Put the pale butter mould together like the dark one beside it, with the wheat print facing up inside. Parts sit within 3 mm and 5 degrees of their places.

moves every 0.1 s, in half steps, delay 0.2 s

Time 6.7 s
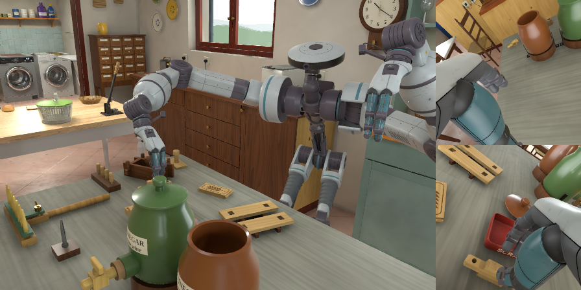C519 R444632552501600499548499412026t522535653i530581654m506583654e456557681 L605560468500600500550500586119t521514652i530370654m506370654e690590516

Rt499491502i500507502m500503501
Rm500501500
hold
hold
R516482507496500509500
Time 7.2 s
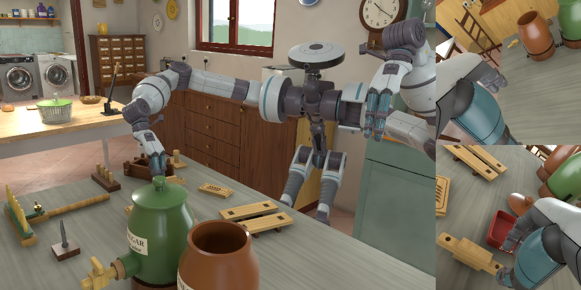C519 R444634552501600500550499413031t521532653i530584655m506584655e455559679 L605560469500600500550500586119t521514652i530370654m506370654e690590516

R535468520490500518500
R555476533485502524500
R564500539484502526500
R552522531488500523500
R532532521491500516500
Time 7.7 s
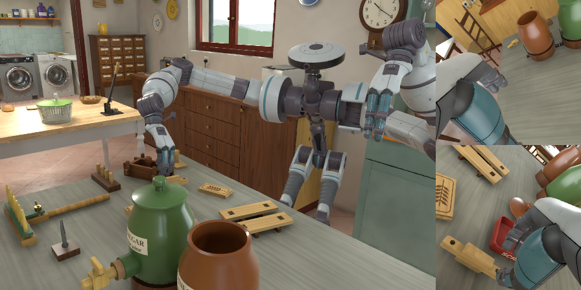C519 R452630557487599492549499413032t521532653i530584655m506584655e456555689 L605560469500600501550500586119t521514652i530370654m506370654e690590516

R516524509494500508500
hold
hold
hold
R507514505503500499500
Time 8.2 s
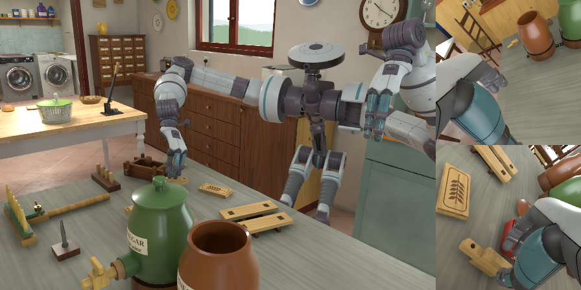C519 R457635560477596486549499413032t521532653i530584655m506584655e457554698 L605560469500600500550500586119t521514652i530370654m506370654e690590516

R512530507t500502500i500497500m500498500
R507534503t500505500i500494500m500495500
R498530499t500505500i500494500m500495500
R497518497t500504500i500494500m500494500
Rt500504500i500494500m500494500
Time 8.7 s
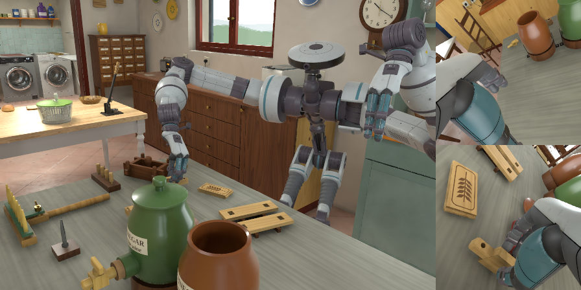C519 R459640561477596487549500413025t522535653i530580655m506581655e456555698 L605560469500600500550500586119t521514652i530370654m506370654e690590516

R500498500t500504500i500494500m500494500
Rt500504500i500494500m500494500
Rt500499500i500498500m500494500
Rt500504499i500496499m500498499
Rt501514496i500491496m500497497
